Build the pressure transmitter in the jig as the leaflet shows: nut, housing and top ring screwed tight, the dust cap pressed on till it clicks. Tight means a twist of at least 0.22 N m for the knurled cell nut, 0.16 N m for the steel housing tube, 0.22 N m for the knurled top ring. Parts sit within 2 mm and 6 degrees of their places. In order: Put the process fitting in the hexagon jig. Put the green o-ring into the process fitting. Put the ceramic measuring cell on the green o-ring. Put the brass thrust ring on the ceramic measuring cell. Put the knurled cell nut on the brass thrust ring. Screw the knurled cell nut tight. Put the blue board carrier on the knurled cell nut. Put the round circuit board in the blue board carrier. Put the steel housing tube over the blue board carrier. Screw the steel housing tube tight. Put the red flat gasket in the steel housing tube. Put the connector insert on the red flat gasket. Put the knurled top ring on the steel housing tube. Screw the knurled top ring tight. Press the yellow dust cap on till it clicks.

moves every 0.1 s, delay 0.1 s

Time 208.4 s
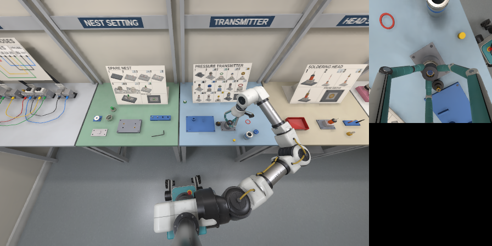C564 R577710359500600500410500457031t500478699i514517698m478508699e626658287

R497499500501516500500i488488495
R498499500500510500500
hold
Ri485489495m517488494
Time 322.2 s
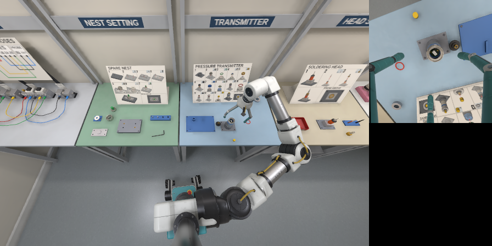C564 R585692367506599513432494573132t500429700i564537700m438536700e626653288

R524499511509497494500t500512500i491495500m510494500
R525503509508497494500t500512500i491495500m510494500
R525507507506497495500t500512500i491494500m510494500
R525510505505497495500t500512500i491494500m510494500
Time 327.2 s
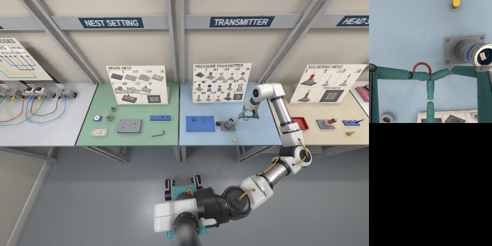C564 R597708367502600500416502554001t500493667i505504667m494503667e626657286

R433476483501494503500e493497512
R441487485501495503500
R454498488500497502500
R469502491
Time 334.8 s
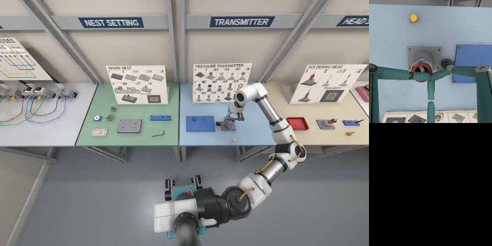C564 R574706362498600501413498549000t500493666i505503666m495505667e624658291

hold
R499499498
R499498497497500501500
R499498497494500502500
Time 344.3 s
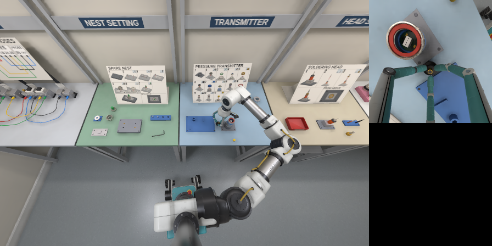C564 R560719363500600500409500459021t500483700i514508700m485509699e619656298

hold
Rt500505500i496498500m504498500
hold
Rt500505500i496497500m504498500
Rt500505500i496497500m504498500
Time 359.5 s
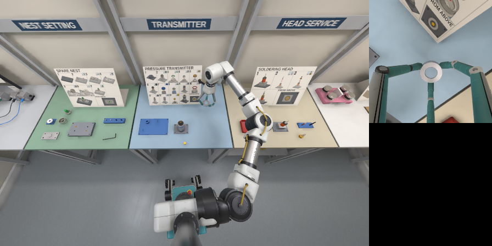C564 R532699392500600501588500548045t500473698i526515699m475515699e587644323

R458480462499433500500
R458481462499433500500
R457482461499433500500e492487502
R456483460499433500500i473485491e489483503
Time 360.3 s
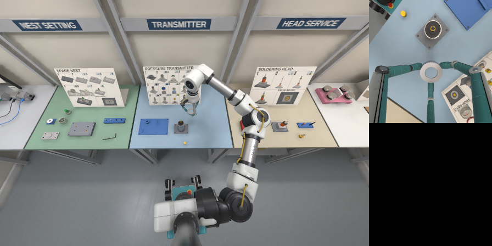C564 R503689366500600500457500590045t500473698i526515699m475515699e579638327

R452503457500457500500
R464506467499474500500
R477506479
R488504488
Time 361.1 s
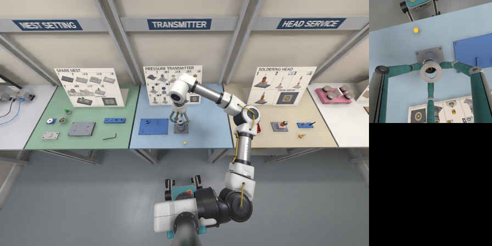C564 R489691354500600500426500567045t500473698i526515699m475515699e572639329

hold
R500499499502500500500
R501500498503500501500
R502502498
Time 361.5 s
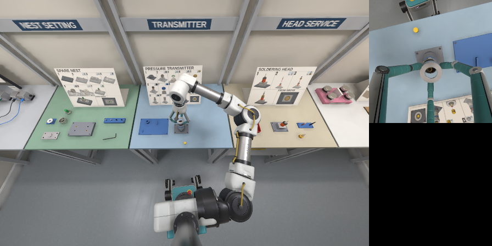C564 R489692354500600501426499567045t500473698i526516699m474515699e573639329

R501504498
R500506499501500500500
R499507499
R499507499
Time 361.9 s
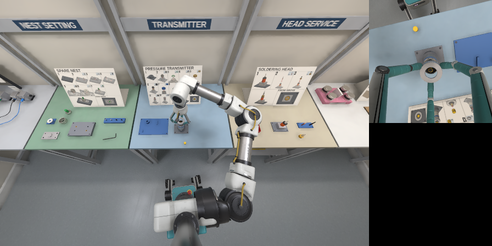C564 R490694354499600503426498567045t500473698i526516699m474515699e574640329

R499506499
R499506499
R499506499
R499507498i473485491m528487490
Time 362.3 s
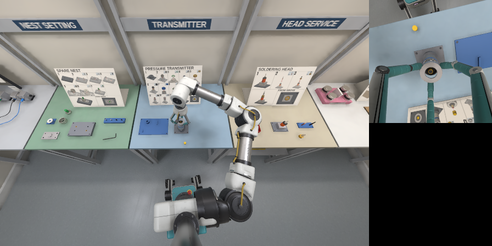C564 R490696354499600503426497567045t500473698i526516699m474515699e574641329

R499507498
R499507498
R499506499
R499505499
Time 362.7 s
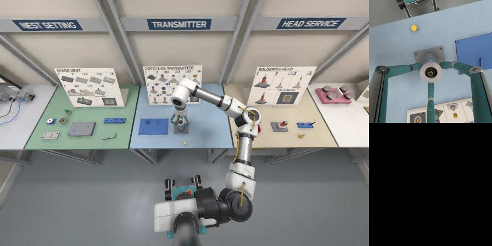C564 R490698354499600503426497567045t500473698i526515699m475516699e574643329

R499504499
R499503499
R499502499
hold
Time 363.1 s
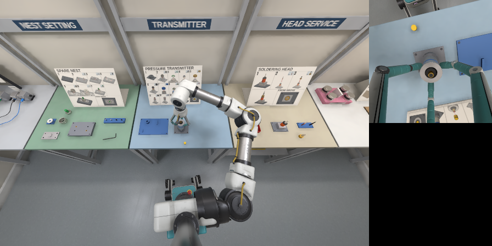C564 R490700354499600503426497567045t500472698i526515699m475516699e574644329

R499499499
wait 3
Ri472487491m527485490
hold
R498499499500502500500t500516496i473488491m526486491
R498499498500512500500t500514497i476489492m524488492
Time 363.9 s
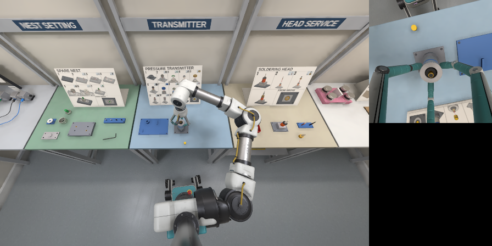C564 R489700354499600502426498567045t500472698i526515699m475515699e574644329

R498499498500526500500t500513497i477489493m522489492
R497500498501544500500t500512498i478490494m521489493
R497500498501559500500i479491494
R497500498501569500500t500511498m520490494
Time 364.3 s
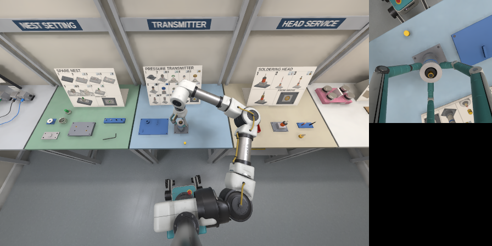C564 R489700354500600503459497591046t500472699i526515699m474515699e573643329

R497501498500573500500i480491494m520491494
R497501499500574500500
R497501499500575500500i481491495
R496501500500575500500t500510498e496497501
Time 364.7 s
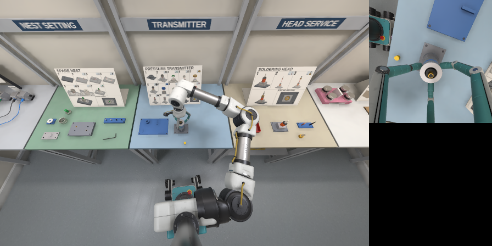C564 R489700353502600502539497592046t500472699i526516699m474516699e571643330

R496501500500575500500m519490494
R497501500501575500500
R497501500500575500500
R498501501500575500500
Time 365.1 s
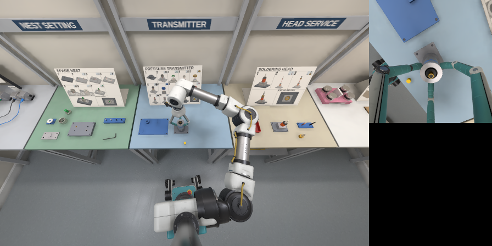C564 R488700354503600500595497532046t500472699i526516699m474516699e570641330

R498501501500575500500
R499501501500575500500
R499501501500575500500
R500501501500575500500
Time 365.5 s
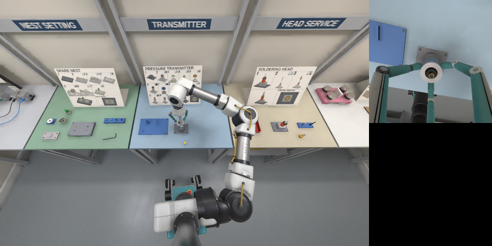C564 R488700354502600498587497450046t500473699i526516699m475516699e570641330

R500501501500575500500e506498498
R500501500500575500500
R500501500500575501500
R501501500500575501500
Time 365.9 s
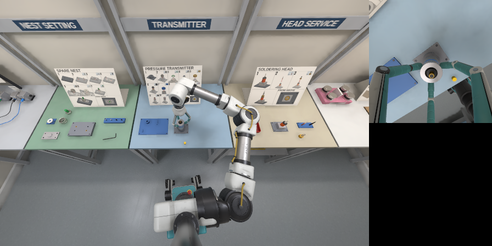C564 R488700355500600498520498402046t500472699i526516699m475516699e572640330

R501501499500575501500
R501501499500575500500
R500501498500575500500
R500501498500575500500e507495497
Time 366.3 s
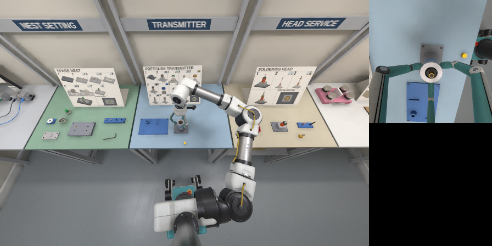C564 R489700355498600499449498414046t500472699i527515699m475516699e573640329

R500501498501575501500
R500501497501575501500i480493495
R499501497501570501500
R499501498500550501500
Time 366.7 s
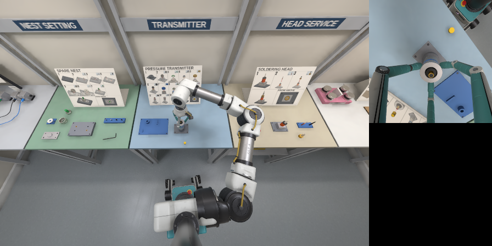C564 R489700354498600501401498490046t500472699i526515699m475515699e575637328

hold
hold
hold
hold
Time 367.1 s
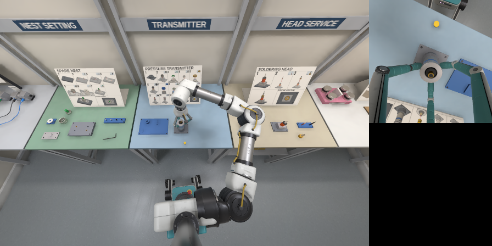C564 R489700354498600502401498514046t500472699i526516699m475515699e575637328

R499499499500500500500
hold
hold
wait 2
R499499499
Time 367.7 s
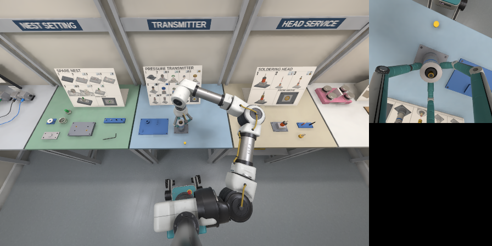C564 R489700354498600501401498514046t500472699i526516699m475515699e575637328

Ri480491495
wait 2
R499500499t500507499i487494497m513494497
R498501500501499500500t500502500i497499500m503499500
R498501500501495500500t500499500i501500500m499500500
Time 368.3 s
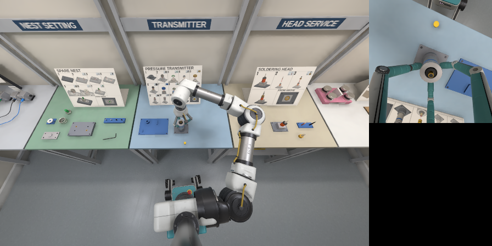C564 R489700354498600501401498514046t500471699i526516699m474515699e575637328

R498501500500487500500t500499500i501501500m499501500
R498500500500467500500t500498500i501501500m498501500
R498499500500447499500t500498500i502501500m498502500
R498498500500432499500t500495500i503502500m497502500
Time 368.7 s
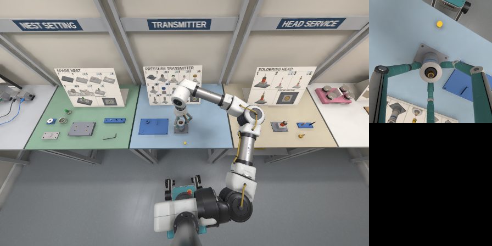C564 R489701354498600501400498492052t500468699i528517700m472516699e575638328

R497498499500425499500i503501500
R497498499500423499500m498501500
R497498498501422498500
R498498498501422498500
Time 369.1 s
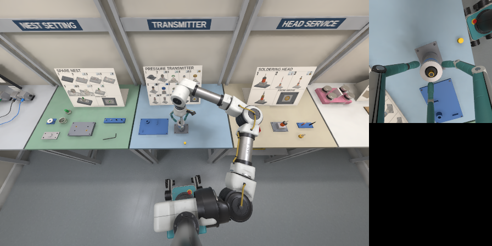C564 R489700354499600500439499421059t500464699i531518699m470518699e573640329

R498498497501421499500m499500501
R499498498500421499500e501502500
R499499498500422500500
R499499499500422500500
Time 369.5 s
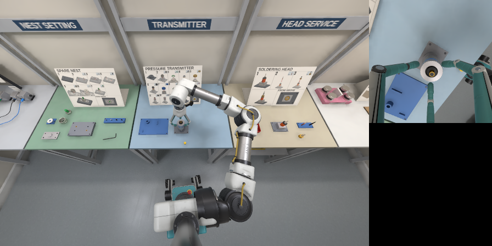C564 R489700354500600500523500403059t500464699i531518699m469518700e573640329

R499499499500422500500
R500499499500421500500
R500499499500421500500
R499499498500422500500
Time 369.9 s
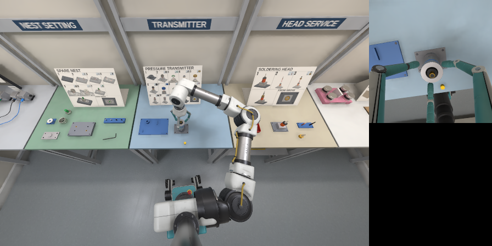C564 R489700354500600500590500456059t500464699i531518699m469518700e573642329

R499499499500422500500
R499499499500422500500e501502500
R499499499500421500500
R499499499500421500500
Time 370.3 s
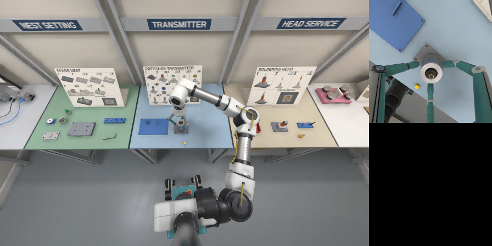C564 R489700354500600500591500541059t500464699i531518699m469518700e572642330

R499499499500422500500
R499499499500422500500
R499498498500422500500
R499498498500421500500
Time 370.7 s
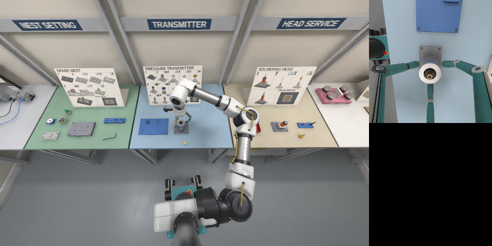C564 R489700354500600500526500596059t500464699i531518699m469518700e572644330

R499499498500421499500
R499499499500422499500e500502500
R499499499500426499500
R499499499500446500500
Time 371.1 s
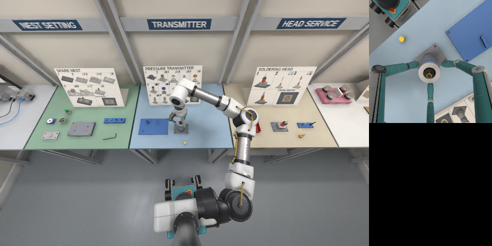C564 R489700354500600500442500581059t500464699i531518699m469518700e572644330

hold
R499499499500488500500
hold
R499499499
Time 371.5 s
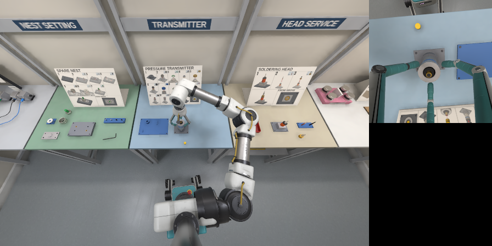C564 R489700354500600500417500556059t500464699i531518699m469518700e572645330

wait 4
R500499499
hold
hold
R499499499500501500500t500505500i496497500m505497500
R500499499500503500500
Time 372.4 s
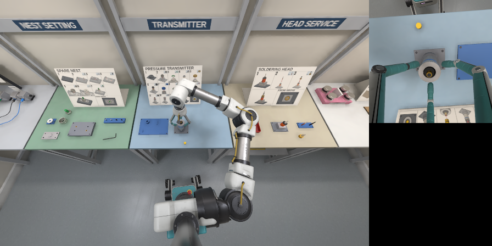C564 R489700354500600500417500555057t500465699i530518699m470518700e572645330

R500500499500507500500t500505500i496498500m505497500
R500500499500515500500t500499500i496498500m505497500
R499500499500534500500i496498500m505497500
R498500499500554500500t500499500i499500500m501499500
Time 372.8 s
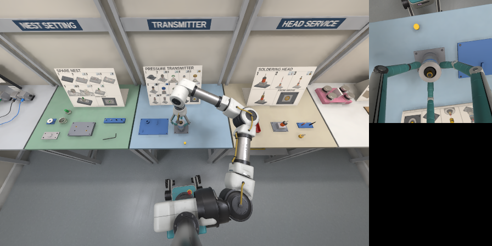C564 R489700354500600500427500568049t500466700i526515700m475515700e573645330

R499500499500568500500t500507499i494497499m507495498e502497499
R499500499500575500500t500513497i487493496m513491495
R499499498500577500500t500516496i483490494m519487493
R499499498500578500500
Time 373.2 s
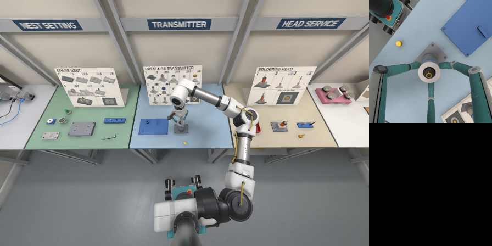C564 R489701355500600500498500600046t500468699i524514699m476517700e572644330

R499499498500578500500m518486494
R499499498501578500500i485490495m517486494
R499499498501578500500
R498499499501578500500
